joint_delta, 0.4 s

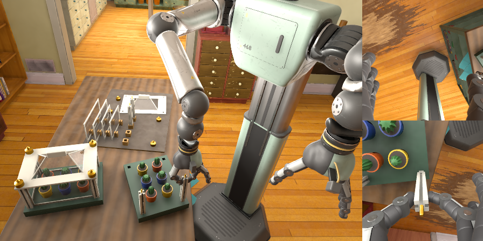R joints 92 -2 -116 78 -65 7 15, 507 56 148, -1 1 -100, -92 38 1, 12, tips 0 -17 144, 23 77 146, 0 12 145, -23 76 145. L joints 144 60 -139 116 -80 22 -110, 448 384 377, -1 0 -100, 40 -92 0, 126, tips 0 76 145, 23 -74 147, 0 -74 147, -23 -74 147. Torso joints 923. Base. Camera 931 440 847, -56 -56 -61, -74 67 6

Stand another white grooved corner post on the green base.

R489496493488507496494488t500516493i500500500m500477488r500501500 L499499500498501500499500 B500500500
